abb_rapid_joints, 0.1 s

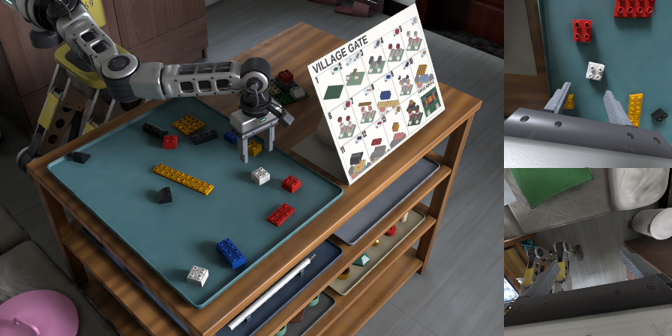R joints 44 97 -23 128 -73 103 -144, 281 -370 952, 0 0 -100, 0 -100 0, 110. L joints 70 77 100 56 99 96 -50, -81 741 851, 0 -1 -100, 99 -14 0, 62. Torso joints 301. Base. Camera 606 1448 1691, -51 -54 -67, -71 70 -2
T_ROB_R: MoveAbsJ [43.7,96.9,-22.7,127.7,-72.7,103.4,-144.1], vmax, fine, tool0;
T_ROB_R: g_MoveTo 110.0;
T_ROB_L: MoveAbsJ [69.8,76.5,99.6,55.6,99.2,96.0,-49.9], vmax, fine, tool0;
T_ROB_L: g_MoveTo 61.7;
Set_torso [301.3];
Set_base [0.0,0.0,0.0];

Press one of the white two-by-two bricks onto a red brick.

T_ROB_L: MoveAbsJ [70.3,80.2,100.3,45.0,98.9,94.1,-42.7], vmax, fine, tool0;
